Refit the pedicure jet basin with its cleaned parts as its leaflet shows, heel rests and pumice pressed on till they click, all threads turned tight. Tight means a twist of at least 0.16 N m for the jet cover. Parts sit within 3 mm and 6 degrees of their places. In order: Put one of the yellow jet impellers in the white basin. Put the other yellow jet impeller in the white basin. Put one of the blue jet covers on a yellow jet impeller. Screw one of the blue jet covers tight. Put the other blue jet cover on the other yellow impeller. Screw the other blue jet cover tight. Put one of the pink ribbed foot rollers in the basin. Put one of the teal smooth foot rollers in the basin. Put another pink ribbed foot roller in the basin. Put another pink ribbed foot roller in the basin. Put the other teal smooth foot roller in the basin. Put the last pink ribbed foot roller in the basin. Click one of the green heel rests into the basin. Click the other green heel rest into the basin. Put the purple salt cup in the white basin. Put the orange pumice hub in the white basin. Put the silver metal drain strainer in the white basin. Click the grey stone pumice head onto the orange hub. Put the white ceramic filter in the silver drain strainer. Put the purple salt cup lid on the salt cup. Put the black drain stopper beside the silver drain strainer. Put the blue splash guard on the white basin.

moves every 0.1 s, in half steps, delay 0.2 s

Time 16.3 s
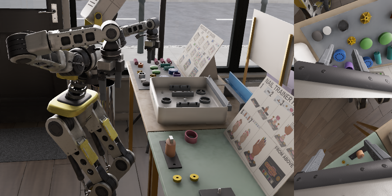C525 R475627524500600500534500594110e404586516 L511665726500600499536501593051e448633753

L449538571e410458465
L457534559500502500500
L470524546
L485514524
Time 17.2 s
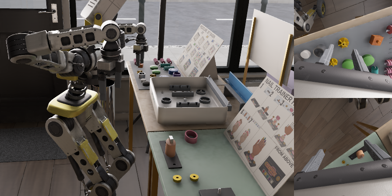C525 R475627524500600500534500594110e404586516 L498675744500600499537501593051e426625745

L502564501500498500500e504490502
L502558501
L501534498
L501514498
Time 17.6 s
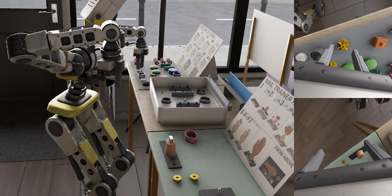C525 R475627524500600500534500594110e404586516 L498684745499600499536501593051e426624745

hold
hold
L500498500500500500474
hold
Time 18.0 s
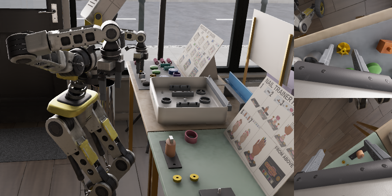C525 R475627524500600500534500594110e404586516 L498687744500600500536500593051e426624745

L500500500
hold
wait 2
L503476499500500500490
L506450492
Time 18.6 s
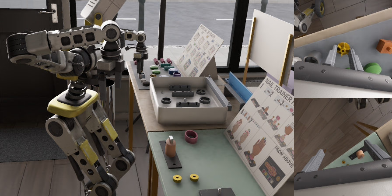C525 R475627524500600500534500594110e404586516 L498687744500600500536500593032e426624745

L515432476e511490510
L528426460e533492520
L541436440500500500500e556488531
L548452425e576490535
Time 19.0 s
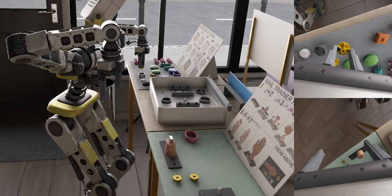C525 R475627524500600500534500594110e404586516 L502673740500600500536500593032e430622747

L554466417e593494537
L558478414e611494532
L558488412
L559494411
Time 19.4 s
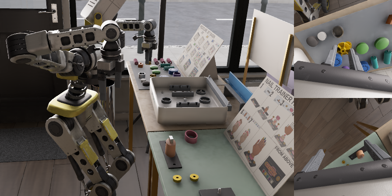C525 R475627524500600500534500594110e404586516 L513665722500600500536500593032e450620755

L559498411
L559498411
L559498411
L557498412
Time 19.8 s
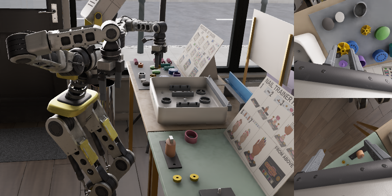C525 R475627524500600500534500594110e404586516 L527664702500600500536500593032e479618756

L557498412
L557498410
L557498410
L557496412
